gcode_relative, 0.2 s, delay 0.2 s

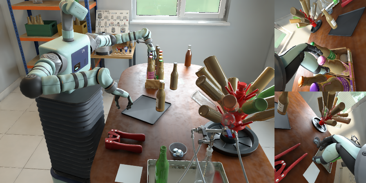R 470 -240 277, 0 -1 -100, 94 34 0, 30, tips 12 18 104, 20 61 105, 5 61 106. L 381 589 226, 1 0 -100, -82 57 0, 46, tips 13 -10 105, 20 -68 106, 5 -69 105. Base. Camera 845 -1116 899, -28 82 -49, 95 32 0

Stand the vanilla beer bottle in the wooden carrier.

T1 G91 G1 X0.0 Y0.0 Z0.0 A0.0 B0.0 C0.0 S30.3
T2 G91 G1 X2.3 Y-3.8 Z18.2 A0.0 B0.0 C-0.2 S46.1
